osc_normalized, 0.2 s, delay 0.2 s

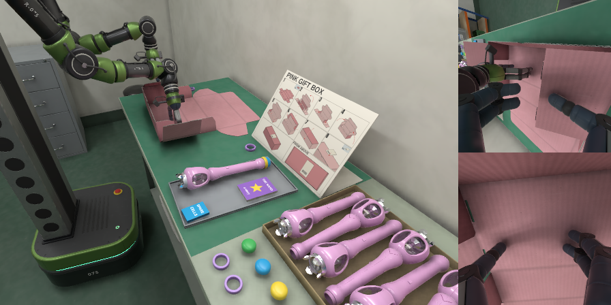R 515 -74 17, 1 0 -100, -9 100 0, 94, tips 0 -55 145, 12 61 146, -12 52 145. L 476 119 155, 6 -61 -79, -7 78 -62, 39, tips 0 28 130, 12 -28 130, -12 -28 131. Base. Camera 414 -1163 628, 25 77 -58, 95 -30 0

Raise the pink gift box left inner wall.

[0.000, 0.000, 0.000, 0.000, 0.000, 0.000, -0.25, 0.000, 0.000, 0.000, 0.000, 0.000, 0.000, 0.000, 0.000, 0.000, 0.025, 0.223, 0.119, 0.092, -0.046, 0.002, 0.38, 0.000, 0.000, 0.000, 0.000, 0.000, 0.000, 0.000, 0.000, 0.000, 0.000, 0.000, 0.000]
